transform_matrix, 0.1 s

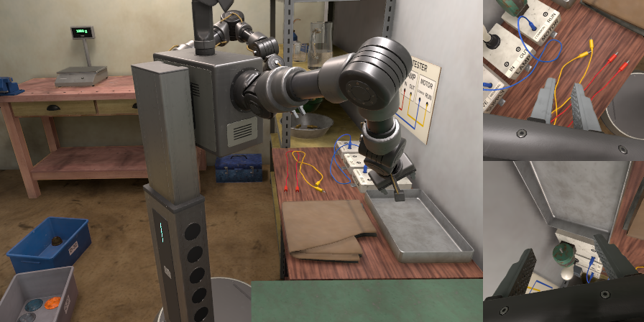R 341 -527 155, 73 12 -67, -61 55 -57, 77. L 423 -61 244, 9 -59 -80, -93 24 -28, 22. Base. Camera -604 -981 672, 57 71 -41, 77 -63 -3
right matrix: -0.297 -0.612 0.733 0.341 -0.826 0.550 0.124 -0.527 -0.479 -0.568 -0.669 0.155; gripper: 0.077
left matrix: -0.361 -0.928 0.092 0.423 -0.769 0.241 -0.592 -0.061 0.527 -0.284 -0.801 0.244; gripper: 0.022
base: 0.000 0.000 0.000

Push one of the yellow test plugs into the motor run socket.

right matrix: -0.299 -0.611 0.733 0.341 -0.825 0.551 0.124 -0.527 -0.480 -0.568 -0.669 0.154
left matrix: -0.431 -0.901 -0.042 0.421 -0.716 0.370 -0.592 -0.100 0.549 -0.225 -0.805 0.200; gripper: 0.023
